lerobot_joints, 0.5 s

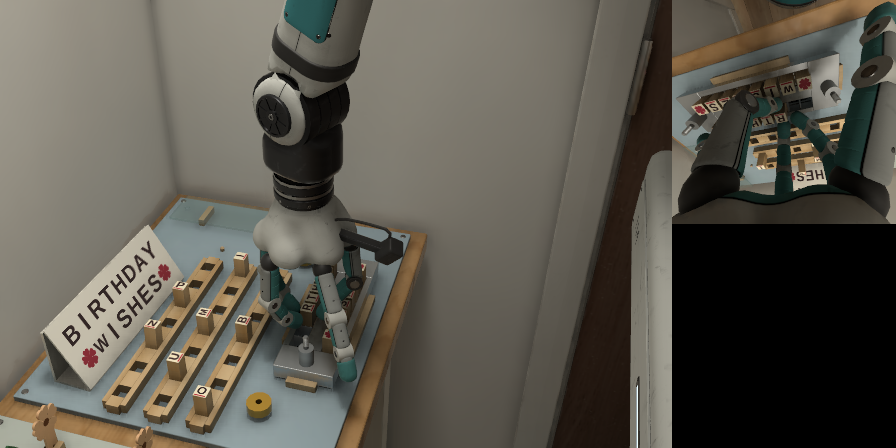R joints 21 42 119 0 18 -44, 463 -157 40, 0 0 -100, 92 39 0, 19, tips 0 -17 146, 106 -34 135, 10 13 146, -11 15 147, -105 -34 136. Torso joints 769. Base. Camera 234 445 597, 25 -78 -57, -95 -31 0
{"j1.pos": 21.3, "j2.pos": 42.1, "j3.pos": 119.4, "j4.pos": -0.1, "j5.pos": 18.4, "j6.pos": -44.1, "grip.pos": 12, "thumb_x.pos": 0.0, "thumb_y.pos": -17.3, "thumb_z.pos": 146.3, "index_x.pos": 105.8, "index_y.pos": -34.4, "index_z.pos": 135.1, "middle_x.pos": 9.7, "middle_y.pos": 13.4, "middle_z.pos": 145.9, "ring_x.pos": -11.1, "ring_y.pos": 15.0, "ring_z.pos": 146.9, "little_x.pos": -105.3, "little_y.pos": -34.5, "little_z.pos": 135.8, "t1.pos": 768.7, "forward.pos": 0.0, "left.pos": 0.0, "turn_left.pos": 0.0}

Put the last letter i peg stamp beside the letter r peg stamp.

{"j1.pos": 21.4, "j2.pos": 38.5, "j3.pos": 120.5, "j4.pos": -0.1, "j5.pos": 20.8, "j6.pos": -44.2, "grip.pos": 13, "thumb_x.pos": 0.0, "thumb_y.pos": -18.5, "thumb_z.pos": 146.2, "index_x.pos": 111.5, "index_y.pos": -36.2, "index_z.pos": 129.7, "middle_x.pos": 10.4, "middle_y.pos": 15.0, "middle_z.pos": 146.9, "ring_x.pos": -11.4, "ring_y.pos": 15.2, "ring_z.pos": 147.0, "little_x.pos": -112.1, "little_y.pos": -36.5, "little_z.pos": 130.2, "t1.pos": 768.7, "forward.pos": 0.0, "left.pos": 0.1, "turn_left.pos": 0.0}
